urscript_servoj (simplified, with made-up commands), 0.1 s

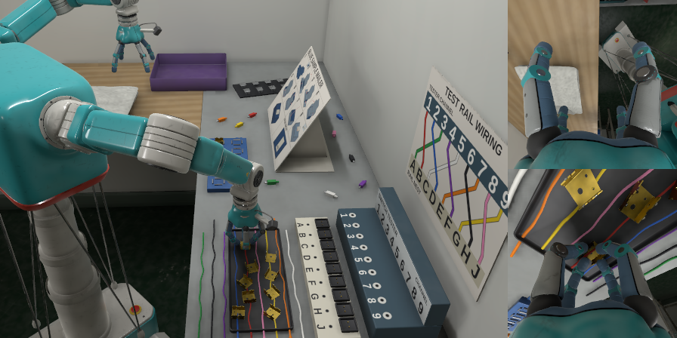R joints 48 111 -86 115 95 -48 -124, 265 -562 21, 0 -1 -100, -74 68 0, 23, tips 0 -18 123, 16 0 123, 0 19 123, -16 0 123. L joints 101 43 -68 99 -72 97 -11, 410 88 276, 0 0 -100, 0 -100 0, 126, tips 0 73 123, 73 0 123, 0 -73 123, -73 0 123. Torso joints 493. Base. Camera -362 -1168 870, 60 55 -58, 69 -73 2
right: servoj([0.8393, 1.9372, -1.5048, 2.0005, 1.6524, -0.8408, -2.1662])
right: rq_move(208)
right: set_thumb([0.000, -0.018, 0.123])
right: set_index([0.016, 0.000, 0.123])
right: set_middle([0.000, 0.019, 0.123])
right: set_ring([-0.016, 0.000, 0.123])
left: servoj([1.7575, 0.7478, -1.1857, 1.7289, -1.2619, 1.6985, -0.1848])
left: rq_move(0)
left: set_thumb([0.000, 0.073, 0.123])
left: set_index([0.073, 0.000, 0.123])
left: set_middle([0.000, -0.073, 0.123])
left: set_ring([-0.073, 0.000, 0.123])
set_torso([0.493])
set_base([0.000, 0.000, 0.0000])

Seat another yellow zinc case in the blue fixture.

right: servoj([0.8420, 1.9442, -1.5012, 2.0057, 1.6563, -0.8468, -2.1679])
right: rq_move(240)
right: set_thumb([0.000, -0.013, 0.120])
right: set_index([0.010, 0.000, 0.119])
right: set_middle([0.000, 0.011, 0.119])
right: set_ring([-0.010, 0.000, 0.119])
set_base([0.000, 0.000, 0.0001])
